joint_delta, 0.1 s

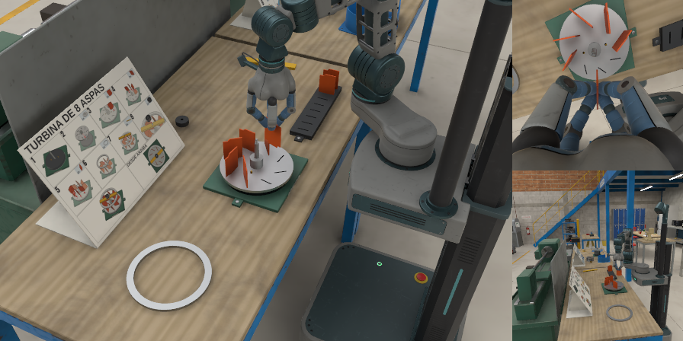R joints 38 -94 2 105 0 74 -150, 373 169 207, 0 -1 -100, -90 -43 1, 4, tips 0 -12 156, 11 0 157, 0 11 157, -12 0 156. Torso joints 594. Base. Camera -61 1186 1070, 31 -66 -68, -91 -42 -1

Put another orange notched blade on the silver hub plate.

R522449594460494440443496t500513492i479500486m500480487r520500488 B500500500
